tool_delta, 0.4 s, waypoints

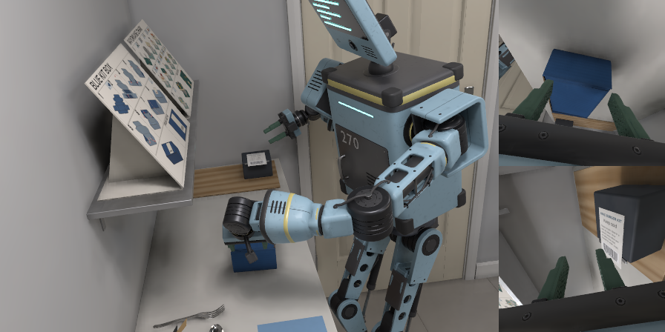R 2 719 1773, -91 35 -23, 34 94 9, 40. L -87 766 1089, 2 83 56, -100 0 3, 80. Base. Camera 1759, -5 43 90, 99 11 0

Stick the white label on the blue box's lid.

R497498501500500500500 L503501499500500500500 B535551474
